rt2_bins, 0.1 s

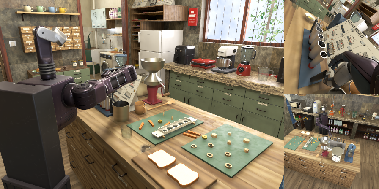R 607 -1 1047, -1 -2 -100, 98 21 -2, 31, tips 13 17 104, 20 60 105, 6 60 105, -8 36 50, -18 33 45. Base. Camera -611 -648 1537, 90 30 -33, 32 -95 -1

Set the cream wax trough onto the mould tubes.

0 125 113 137 127 129 132 159 128 128 128 128 128 128 127 128 128 128 129 129 128 128 128 128 128 128
